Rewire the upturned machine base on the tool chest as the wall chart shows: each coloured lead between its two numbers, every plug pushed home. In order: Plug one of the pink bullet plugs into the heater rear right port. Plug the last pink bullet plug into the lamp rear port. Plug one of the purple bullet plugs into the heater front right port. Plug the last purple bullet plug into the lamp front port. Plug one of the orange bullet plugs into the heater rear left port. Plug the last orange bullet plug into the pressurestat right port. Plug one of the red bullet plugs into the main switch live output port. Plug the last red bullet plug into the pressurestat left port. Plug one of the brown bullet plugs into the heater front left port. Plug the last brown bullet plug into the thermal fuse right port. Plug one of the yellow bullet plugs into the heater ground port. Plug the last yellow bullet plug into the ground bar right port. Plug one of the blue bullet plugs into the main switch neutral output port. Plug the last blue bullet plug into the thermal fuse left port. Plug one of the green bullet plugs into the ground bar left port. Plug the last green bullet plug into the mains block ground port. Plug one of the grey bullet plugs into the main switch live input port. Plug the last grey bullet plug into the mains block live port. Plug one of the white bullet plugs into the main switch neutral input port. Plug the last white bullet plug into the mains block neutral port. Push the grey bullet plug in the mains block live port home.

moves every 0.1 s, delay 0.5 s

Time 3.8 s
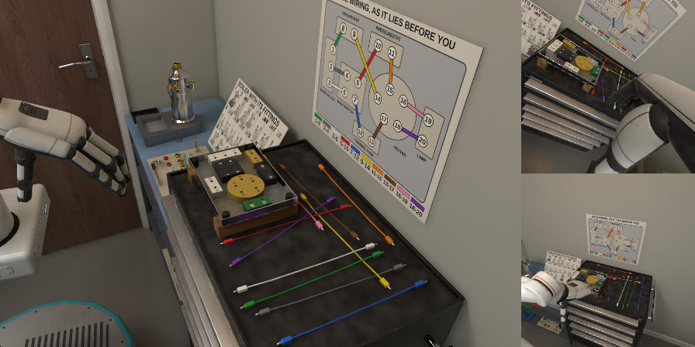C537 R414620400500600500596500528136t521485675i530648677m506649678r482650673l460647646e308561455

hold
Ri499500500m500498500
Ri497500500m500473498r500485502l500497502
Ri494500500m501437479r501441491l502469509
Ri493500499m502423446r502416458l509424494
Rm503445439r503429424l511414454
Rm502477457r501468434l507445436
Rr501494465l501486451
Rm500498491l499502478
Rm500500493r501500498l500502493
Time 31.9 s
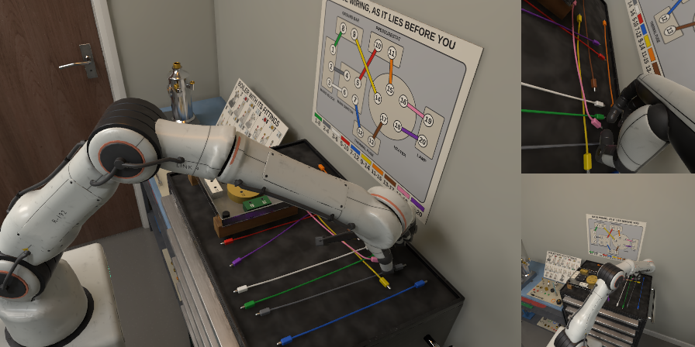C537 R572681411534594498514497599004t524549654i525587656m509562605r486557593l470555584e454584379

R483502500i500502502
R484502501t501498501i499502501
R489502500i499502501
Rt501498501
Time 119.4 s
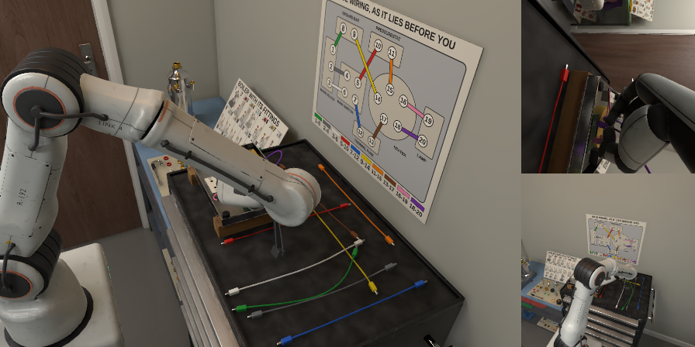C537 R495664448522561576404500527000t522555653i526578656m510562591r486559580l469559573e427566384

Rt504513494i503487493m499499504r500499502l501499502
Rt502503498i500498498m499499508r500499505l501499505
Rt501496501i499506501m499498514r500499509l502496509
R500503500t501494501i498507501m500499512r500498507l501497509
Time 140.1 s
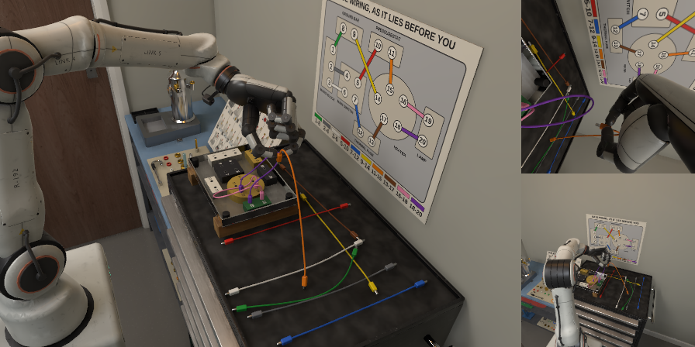C537 R509630439517560422598499521000t525554654i526580656m509564589r486561580l469559573e404560396

R493544512
R496543507500502500500
R496536503
R497529502
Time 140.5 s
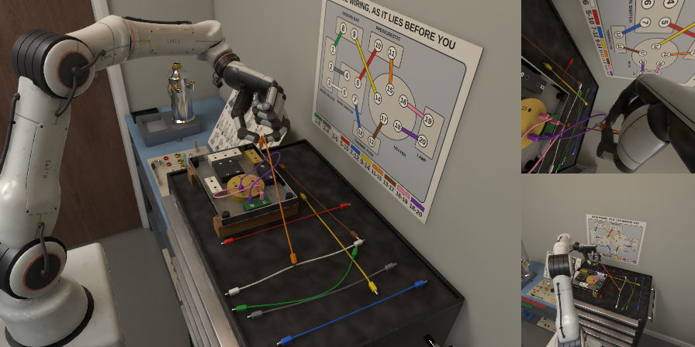C537 R499634457498561421600499497000t525554654i526580656m509564589r486561580l469559573e414569417

R498516501
hold
hold
Rt500502499
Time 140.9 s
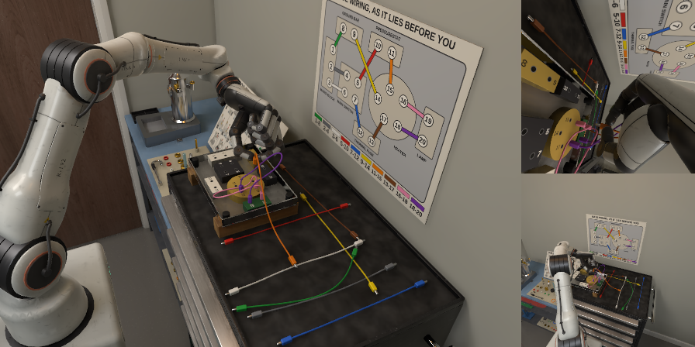C537 R496653462492560420599500490000t525554654i526580656m509564589r486561580l469559573e418577427

Rt500501500i501498499m500499503r500499502l501499502
Rm500499504r500499503l501499503
R500499498i500498499m500499505r500499504l501499504
Rm500500504r500499503l501499503
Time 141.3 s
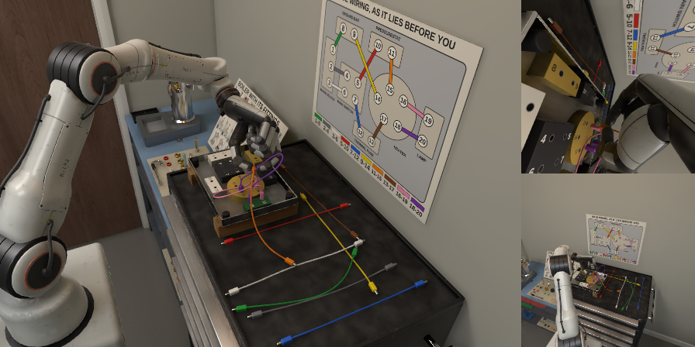C537 R495659463492560420599500490000t525554654i526580656m509564589r486561580l469559573e419579430

hold
hold
R499506497t500503499i501497499r500500501
R498512496t500504498i501496498m500500498r500501498l500501499
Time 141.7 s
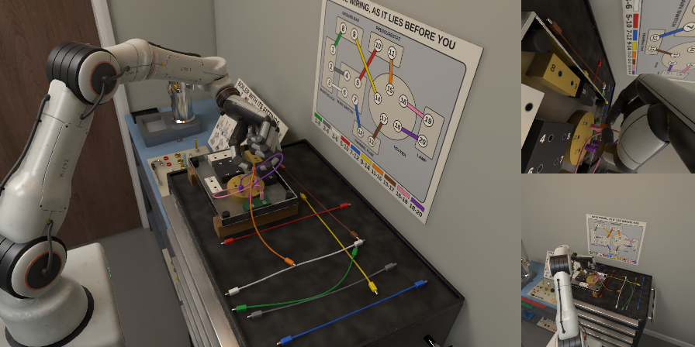C537 R495659463492560420600500490000t525553655i526580656m509563593r486560582l469558575e419579430

R498511496m500501496r500501497l500501497
R499506498t500504498i500495498m500500496r500501496
R500503499m500501496r500501497l500501497
R500502499i501495498r499501497
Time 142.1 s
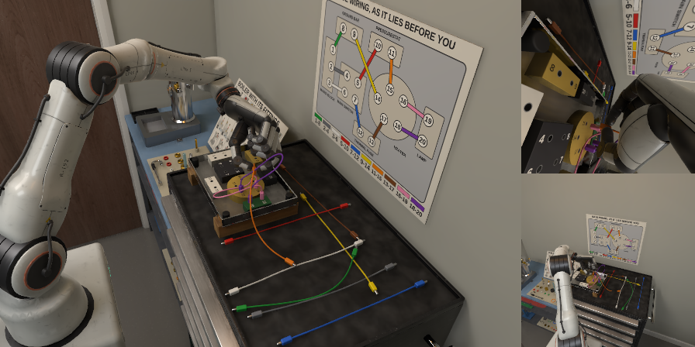C537 R495659463492560421600500490000t525553655i526580656m509563596r486559585l470557577e419579430

R499501500t501505498i501495497
R498501502t502506498i501494497
R498501503t502507497i501493496r500501499
R499502502t502508497i501492496m500500499
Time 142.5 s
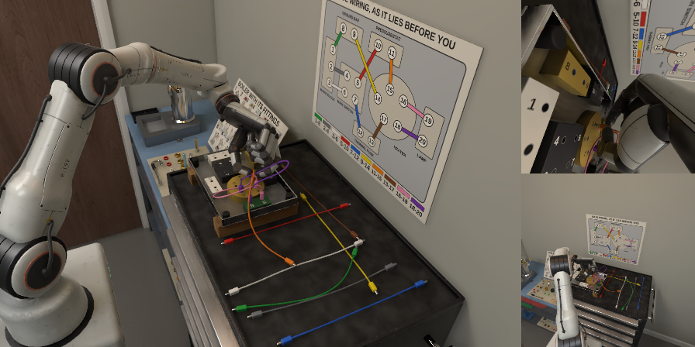C537 R495663462492560420600500490000t524554654i526580656m509563592r486560582l469558574e420580430

Rt502509496i502491495
R499501499t502510495i502490494
R499501499
Rl501500499
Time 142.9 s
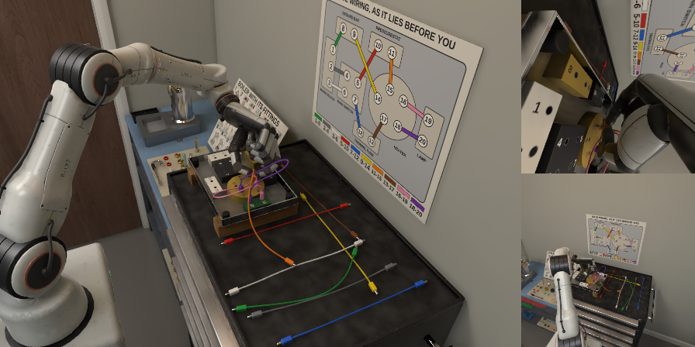C537 R495664463492560421599500490000t524554654i526580656m509564590r485560580l469559573e420580431

Rt503510495i502490495
hold
Rt503512494i502488494
R498503498t504516492i503484491l500500501
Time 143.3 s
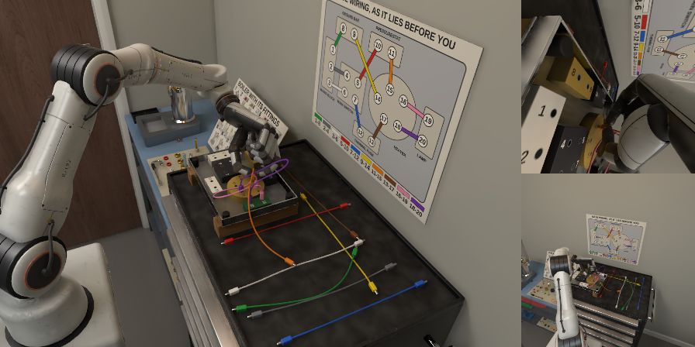C537 R495664464492560421599500490000t523554654i526580656m510564589r486561580l469559573e420581432

R498505497t504517491
R497506498i503483490
R497507498l501500500
R498507497
R499506496500500501500
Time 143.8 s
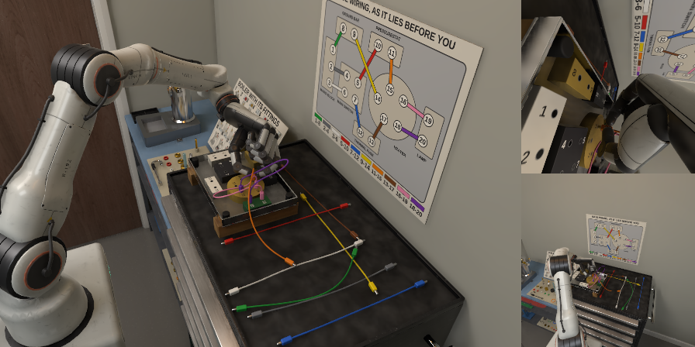C537 R495664464492560421599500490000t523554654i526580656m510564589r486561579l469559572e420581432

R498505496
R497504497
R497502497
R497501497t506516493
